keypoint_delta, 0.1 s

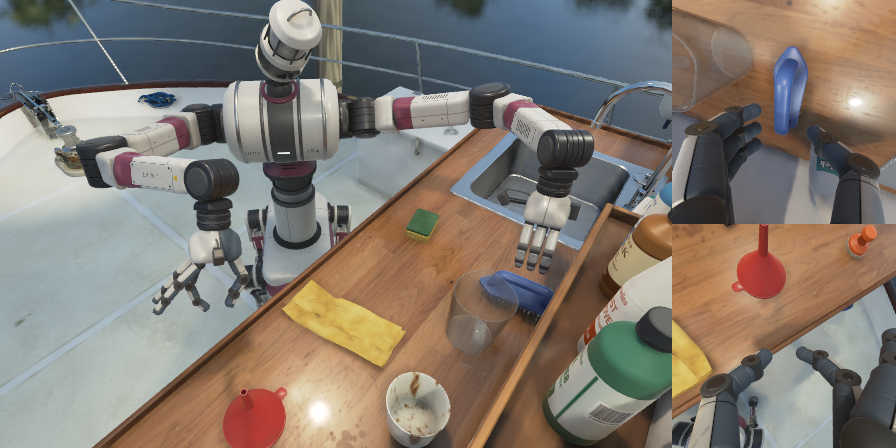R -228 616 437, -4 87 -49, -90 -24 -35, 27, tips 0 -23 145, 23 102 129, 0 22 146, -23 103 129. L 420 620 553, -2 96 -29, 53 25 81, 52, tips 0 36 145, 23 -34 146, 0 -34 147, -23 -34 146. Camera 762, 0 69 73, 100 0 0

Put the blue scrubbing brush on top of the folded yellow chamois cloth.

R500500500504501502496499499t500500500i500500500m500500500r500500500 L500503499503501503498499496t500500500i500500500m500499500r500500500
